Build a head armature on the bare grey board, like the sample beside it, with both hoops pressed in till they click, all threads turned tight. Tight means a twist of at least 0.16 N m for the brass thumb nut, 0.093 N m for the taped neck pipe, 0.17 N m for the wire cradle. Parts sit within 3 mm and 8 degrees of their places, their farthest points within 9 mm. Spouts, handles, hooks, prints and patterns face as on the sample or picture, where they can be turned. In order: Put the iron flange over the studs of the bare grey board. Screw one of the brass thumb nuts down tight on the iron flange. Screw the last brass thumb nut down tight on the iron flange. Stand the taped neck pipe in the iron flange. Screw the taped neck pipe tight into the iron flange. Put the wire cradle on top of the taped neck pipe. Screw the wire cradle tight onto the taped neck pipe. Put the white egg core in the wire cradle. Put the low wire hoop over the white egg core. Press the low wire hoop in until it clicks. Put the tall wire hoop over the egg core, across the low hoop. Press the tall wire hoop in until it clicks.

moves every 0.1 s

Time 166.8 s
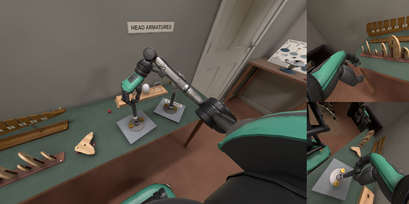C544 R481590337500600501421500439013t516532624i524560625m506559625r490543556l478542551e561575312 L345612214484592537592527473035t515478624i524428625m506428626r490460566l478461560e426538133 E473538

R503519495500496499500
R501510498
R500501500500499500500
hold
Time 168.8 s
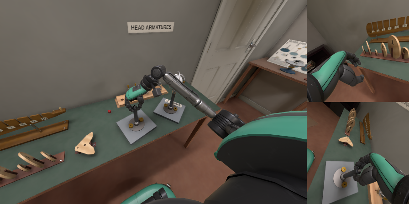C544 R482599336499600500401499488013t515532624i524560625m506559625r490543556l478542551e574582303 L345612214484592537592527473035t515478624i524428625m506428626r490460566l478461560e426538133 E473538

R500499500500508500500
hold
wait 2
Rt500507498i499497499m500496498
R500499500500501500500t500499500i500499500m500499500
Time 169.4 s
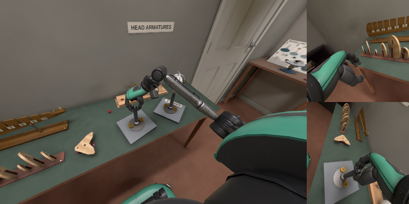C544 R482599336499600500400499500013t514531624i524560625m506559625r490543556l478542551e575582303 L345612214484592537592527473035t515478624i524428625m506428626r490460566l478461560e426538133 E473538

Ri500501500m500501500
R499500501t500499500i500502500m500502500
R492501506500499499500t500499500i500503500m500503500
R485502510t500498500i500503500m500503500
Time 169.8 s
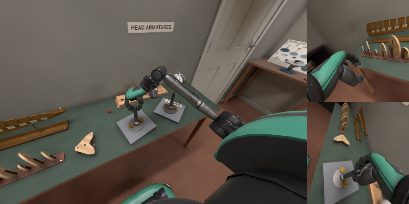C544 R482599337499600500400499501017t515529625i524561625m506560625r490543556l478542551e574582303 L345612214484592537592527473035t515478624i524428625m506428626r490460566l478461560e426538133 E473538

R489501506500499499500t500495499i500506500m500508500r500500503l500499501
R497501496t501497499i500506500r500499504l500498505
R503500489t501498500m500506500r500497505l500499504
R502500487t501500500r500498506l500499503
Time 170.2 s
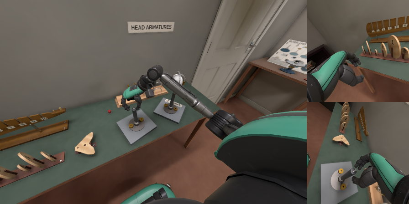C544 R479600337500600500400500500031t515523624i524568625m506568625r490541560l478540555e572582304 L345613214484592537592527473035t515478624i524428625m506428626r490460566l478461560e426538133 E473538

R499500488t500502500r500500504l500500502
R498500489r500501503
R512500489r500500502l501500502
R526500490
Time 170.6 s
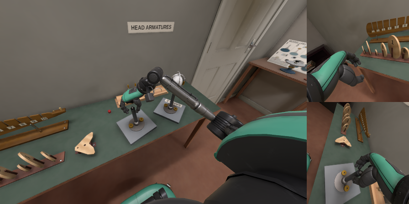C544 R480600332500600500400500500030t515524624i524569625m506569625r490541564l478540557e575583302 L345613214484592537592527473035t515478624i524428625m506428626r490460566l478461560e426538133 E473538

R522500498l500500502
R507500506r500500501
R498500514l500500501
R498500516
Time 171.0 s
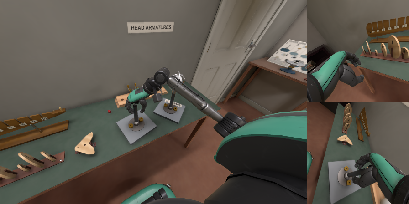C544 R485600334500600500400500500030t515524624i524569625m506569625r490540566l478540559e578582301 L345612214484592537592527473035t515478624i524428625m506428626r490460566l478461560e425538133 E473538

R500500516
R501499515l501499501
R503499514
R502499512
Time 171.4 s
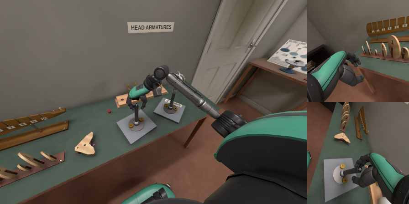C544 R486600340500600500400500500030t515524624i524569625m506570625r490540566l479539560e577581303 L345612214484592537592527473035t515478624i524428625m506428626r490460566l478461560e426538133 E473538

R487500504
R473500495
R477500489
R493499489
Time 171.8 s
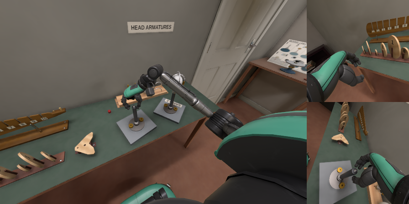C544 R479600339501600500400501500030t515524624i524569625m506570625r490540566l479539560e571582305 L345612214484592537592527473035t515478624i524428625m506428626r490460566l478461560e426538133 E473538

R503500488
R503500488
R499500488
R498499489
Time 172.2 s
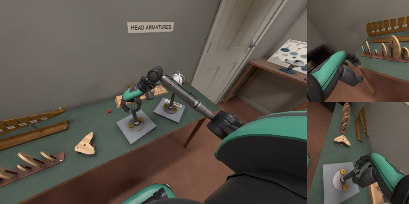C544 R479600335500600500400500500030t515524624i524569625m506570625r490540566l479539560e573582304 L345612214484592537592527473035t515478624i524428625m506428626r490460566l478461560e425538133 E473538

R511499489
R526500490
R522500498
R508500506
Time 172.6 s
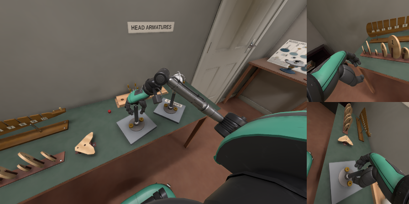C544 R486600331500600500400500500030t515524624i524569625m506570625r490540566l479539560e580582301 L345612214484592537592527473035t515478624i524428625m506428626r490460566l478461560e426538133 E473538

R498500514
R498500516
R499500516
R501499515
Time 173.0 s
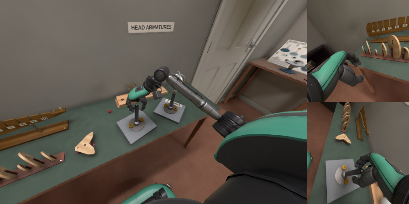C544 R485600337500600500400500500030t515524624i524569625m506570625r490540566l479539560e578581302 L345613214484592537592527473035t515478624i524428625m506428626r490460566l478461560e426538133 E473538

R503500514
R503499511
R495500502
R487500493
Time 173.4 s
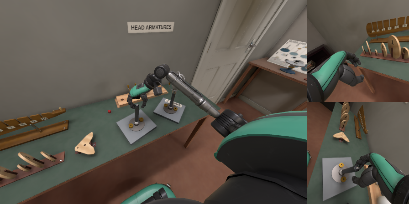C544 R485600341500600500400500500030t515524624i524569625m506570625r490540566l479539560e576581304 L345612214484592537592527473035t515478624i524428625m506428626r490460566l478461560e426538133 E473538

R487500491
hold
hold
hold
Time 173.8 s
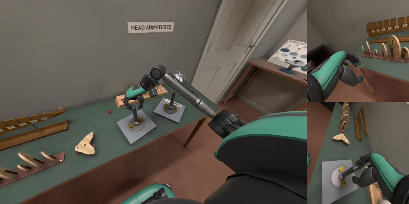C544 R482600339500600500400500500030t515524624i524569625m506570625r490540566l479539560e574581304 L345612214484592537592527473035t515478624i524428625m506428626r490460566l478461560e426538133 E473538

hold
hold
R492500501
R486500501
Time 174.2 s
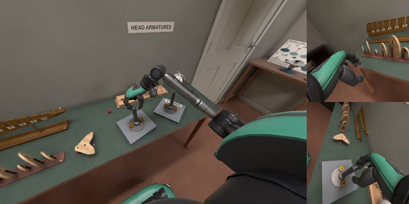C544 R481600339500600500400500500030t515524624i524569625m506570625r490540566l479539560e573581304 L345612214484592537592527473035t515478624i524428625m506428626r490460566l478461560e426538133 E473538

R490500498
R499500493
R504500489
R502500488
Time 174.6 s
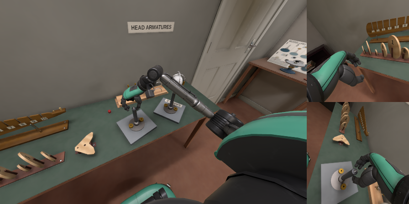C544 R479600337500600500400500500030t515524624i524569625m506570625r490540566l479539560e573582304 L345612214484592537592527473035t515478624i524428625m506428626r490460566l478461560e426538133 E473538

R498500489
R498500490
R512499489
R527500490
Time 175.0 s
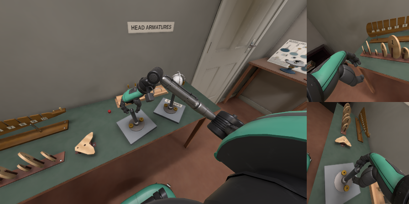C544 R480600332500600500400500500030t515524624i524569625m506570625r490540566l479539560e575582303 L345613214484592537592527473035t515478624i524428625m506428626r490460566l478461560e426538133 E473538

R523500497
R508500506
R498500513
R498500515
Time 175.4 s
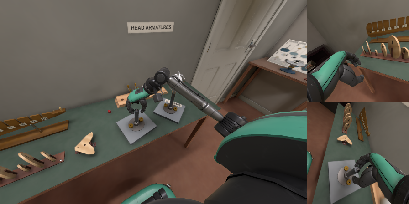C544 R485600334500600500400500500030t515524624i524569625m506570625r490540566l479539560e579581301 L345612214484592537592527473035t515478624i524428625m506428626r490460566l478461560e425538133 E473538

R499500516500500499500
R500499516
R502499514
R502499511
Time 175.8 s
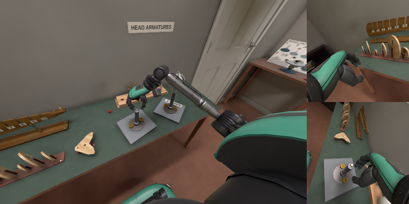C544 R486600340501600500400501500030t515524624i524569625m506570625r490540566l479539560e577580303 L345612214484592537592527473035t515478624i524428625m506428626r490460566l478461560e426538133 E473538

R488500503
R473500495
R477500490
R492500489
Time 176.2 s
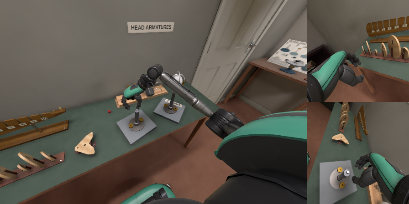C544 R479600340501600500400501500030t515524624i524569625m506570625r490540566l479539560e571581305 L345612214484592537592527473035t515478624i524428625m506428626r490460566l478461560e426538133 E473538

R503500488
R503499488
R499500489
R498500489
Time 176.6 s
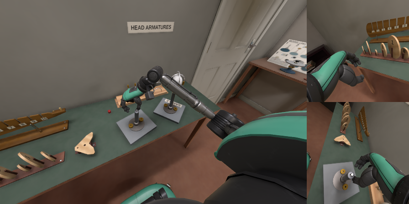C544 R479600335501600501400501500030t515524624i524569625m506570625r490540566l479539560e573582304 L345612214484592537592527473035t515478624i524428625m506428626r490460566l478461560e425538133 E473538

R511500489
R527499490
R523500496t503500501
R508500505t503499501
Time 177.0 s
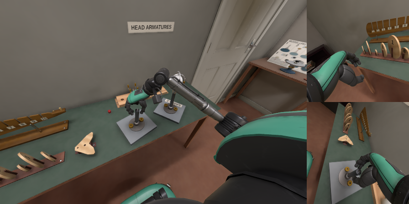C544 R486600331501600501400501500030t514525624i524569625m506570625r490540566l479539560e580581301 L345612214484592537592527473035t515478624i524428625m506428626r490460566l478461560e426538133 E473538

R498500513
R498500516
R500500516
R501499515t499500500
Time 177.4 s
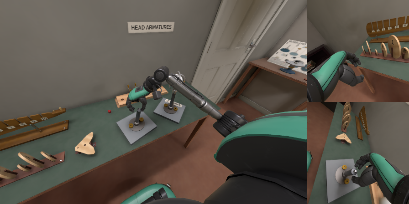C544 R486600337501600500400501500030t516524625i524569625m506570625r490540566l479539560e578581302 L345613214484592537592527473035t515478624i524428625m506428626r490460566l478461560e426538133 E473538

R502499514
R501499512
R487500503
R473500495
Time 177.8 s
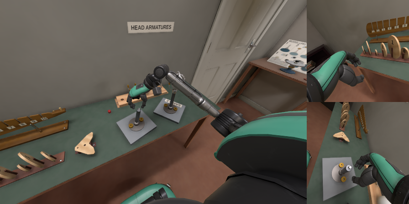C544 R484600341501600500400501500030t515524625i524569625m506570625r490540566l479539560e575580304 L345612214484592537592527473035t515478624i524428625m506428626r490460566l478461560e426538133 E473538

R477499490
R493499489
R503500488
R503500488
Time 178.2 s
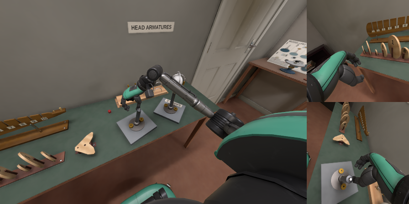C544 R479600337501600500400501500030t515524625i524569625m506570625r490540566l479539560e573581305 L345613214484592537592527473035t515478624i524428625m506428626r490460566l478461560e426538133 E473538

R498500489
R498500490
R512500489
R527500490t502500500
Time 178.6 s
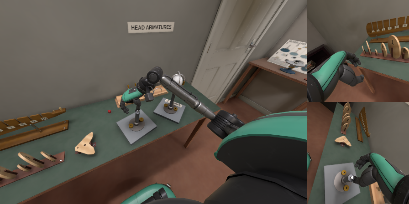C544 R480600333501600501400501500028t511526624i524569625m506570625r490540566l479539560e575582303 L345613214485592537592527473035t515478624i524428625m506428626r490460566l478461560e426538133 E473538

R524500496t505498500
R510500503t507495500
R499499512t502499500
R498500515
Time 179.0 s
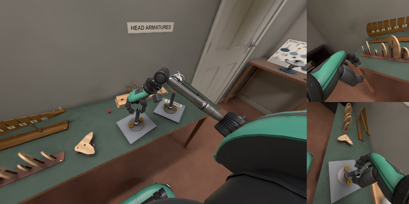C544 R485600333501600500400501500031t516524624i524569625m506570625r490540566l479539560e579581302 L344612214484592537592527473035t515478624i524428625m506428626r490460566l478461560e425538133 E473538

R499500517t499501500
R501500516
R503499514t499500500
R502499511
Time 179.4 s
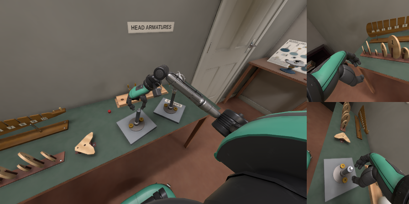C544 R486600340501600500400501500030t515525624i524569625m506570625r490540566l479539560e577580303 L345612214484592537592527473035t515478624i524428625m506428626r490460566l478461560e426538133 E473538

R487500503
R472500495
R477499490
R493499489
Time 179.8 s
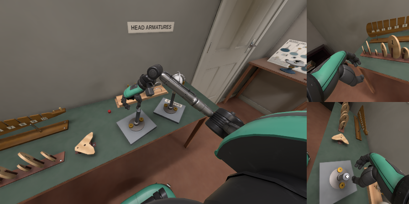C544 R479600339501600500400501500030t515524624i524569625m506570625r490540566l479539560e571581305 L345612214484592537592527473035t515478624i524428625m506428626r490460566l478461560e426538133 E473538

R503500488
R503500488
R498500489
R496500490
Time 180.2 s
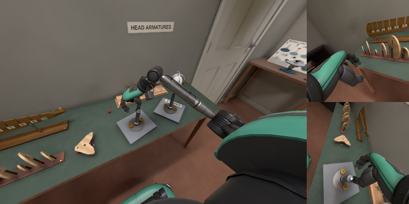C544 R479600335501600500400501500030t514524624i524569625m506570625r490540566l479539560e573582304 L345612214484592537592527473035t515478624i524428625m506428626r490460566l478461560e425538133 E473538

R503500495
R513500499
R513500501t504499500
hold
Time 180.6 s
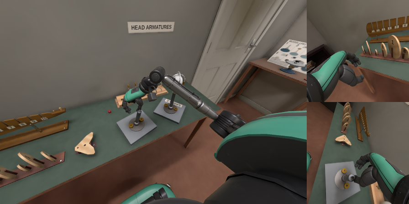C544 R482600334501600500400501500026t512528623i524569625m506570625r490540566l479539560e576581303 L345612214484592537592527473035t515478624i524428625m506428626r490460566l478461560e426538133 E473538

Rt505495501
Rt505494502
Rt505493502
Rt505492502
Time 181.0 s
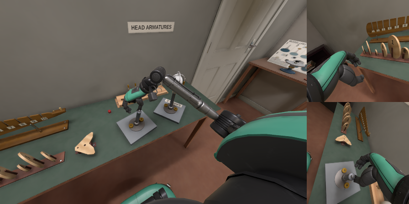C544 R482600334501600500400501500027t513527624i524569625m506570625r490540566l479539560e576581303 L345613214484592537592527473035t515478624i524428625m506428626r490460566l478461560e426538133 E473538

Rt505492501
Rt506493501
Rt506493501
Rt507492501i500502500m500501500
R505500500t507489500i500504500m500504500
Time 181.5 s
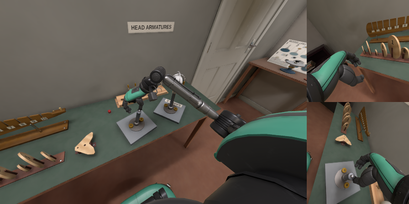C544 R482600334501600501400501500031t514524624i524570625m506570625r490540566l479539560e576581303 L345612214484592537592527473035t515478624i524428625m506428626r490460566l478461560e426538133 E473538

R510500501t507488500
R512500499
R511499498t497502500
R507499494t495506500
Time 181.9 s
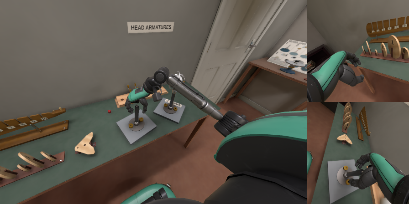C544 R486600334501600500400501500043t519515625i524573625m506574625r490540566l479539560e579581302 L345612214484592537592527473035t515478624i524428625m506428626r490460566l478461560e426538133 E473538

R504499492
R501499493
Rt499502500
R500500499
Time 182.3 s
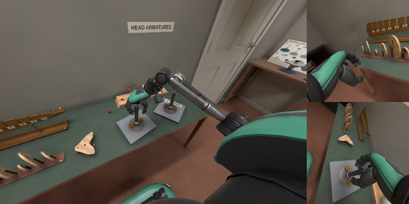C544 R487599332501600500400501500038t515520625i524573625m506574626r490540566l479539560e581581301 L345612214484592537592527473035t515478624i524428625m506428626r490460566l478461560e426538133 E473538

hold
hold
hold
R499500501500492500500t500505500i500496500m500495500
R498500503500484500500
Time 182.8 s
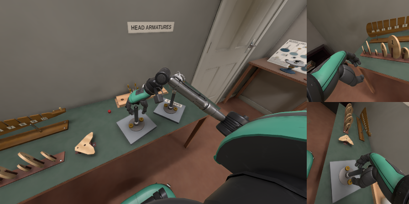C544 R486600331501600500400501497036t515521625i524572625m506573626r490540566l479539560e581581301 L345612214484592537592527473035t515478624i524428625m506428626r490460566l478461560e426538133 E473538

R497499504500480500500t500501500i500499500m500498500
R497499503500480500500t500510498i499496499m500495498r500500499l500500499
R497499503500480500500t500501500i500499500m500499500r500499500l500501500
R498499503499480500500t500507499i499497500m500496499r500500499l500500499
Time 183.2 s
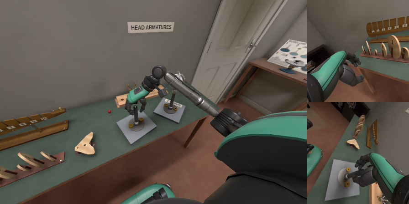C544 R485600333501600500405501469024t515529624i523568625m506567625r490540566l479539559e575580305 L345612214484592537592527473035t515478624i524428625m506428626r490460566l478461560e426538133 E473538

R498499503499480500500t500496501i500500501m500501501r500500501l500500501
R498500502500480500500
R497500503500480500500
R497499503500480500500
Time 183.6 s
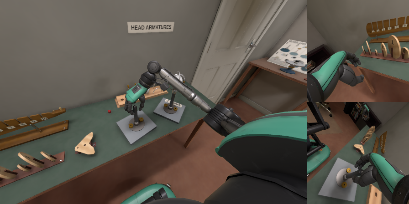C544 R484599334501600500417500444027t515526625i523568626m506568625r490540566l479539560e568578309 L345612214484592537592527473035t515478624i524428625m506428626r490460566l478461560e426538133 E473538

R497499503500480500500
R498499503500480500500l500500499
R498500503500480500500
R498499503500480500500e484490509
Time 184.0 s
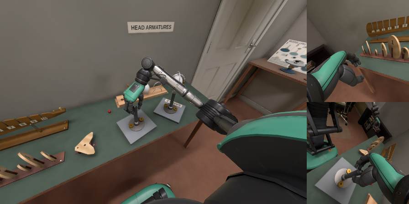C544 R483599335500600500436500423028t515525625i523568626m506568625r490540567l479539560e561576312 L345612214484592537592527473035t515478624i524428625m506428626r490460566l478461560e426538133 E473538

R497499502500481500500e486486511
R497499502500482500500e489483511
R498500502500489500500
Re500491505
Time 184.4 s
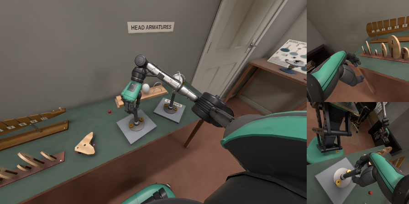C544 R482599336500600500456500410028t515525625i523568626m506568625r490540567l479539559e557570316 L345612214484592537592527473035t515478624i524428625m506428626r490460566l478461560e426538133 E473538

hold
R501499500500500500500e504494503
Re503496502
hold
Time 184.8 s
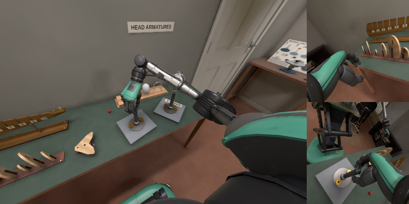C544 R482599336500600500456500410028t515525625i523568626m506568625r490540567l479539559e558568317 L345612214484592537592527473035t515478624i524428625m506428626r490460566l478461560e426538133 E473538

hold
hold
Rt500504500i500496500m500497500
R500500499500501500500t500506500i500494500m500495500
Rt500506500i500494500m500495500
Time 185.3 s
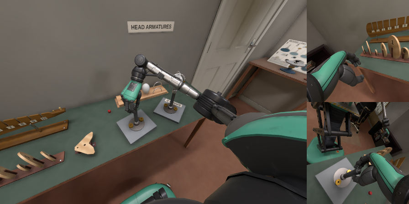C544 R482599336500600500455500411020t515529625i523564626m506565626r490540567l479539559e558568317 L345612214484592537592527473035t515478624i524428625m506428626r490460566l478461560e426538133 E473538

Rt500506500i500494500m500495500
R500500500500501500500t500505500i500494500m500495500
Rt500500499i500499500m500495500
Rt500500499
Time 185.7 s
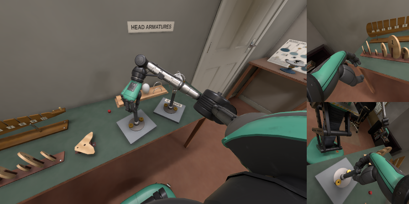C544 R482599336500600500454500411016t515530625i524561626m506560626r490540567l479539559e558568317 L345612214484592537592527473035t515478624i524428625m506428626r490460566l478461560e426538133 E473538

R500500500500501500500t501510497i499495498m500497498r500500499
R500500500500503500500t501517495i499491497m500496497r500500497l500500498
R500501500500507500500t501517496l501500497
R500501500500515500500t501515496m499495498r500500497
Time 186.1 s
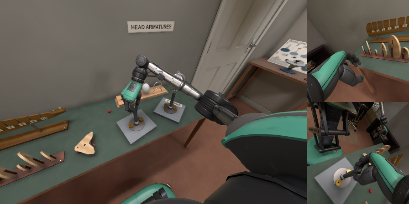C544 R482599336500600500449500414013t515532624i524560626m507561625r490540564l479539557e559568317 L345612214484592537592527473035t515478624i524428625m506428626r490460566l478461560e426538133 E473538

R501500500500523500500r500500497l501501497
R501501501500533500500t502515495i498491497m499493497r500500497
R500501501500540500500t503516495r500500497l500500498
R500501501500544500500i498490497m500493497r500500497l500500498
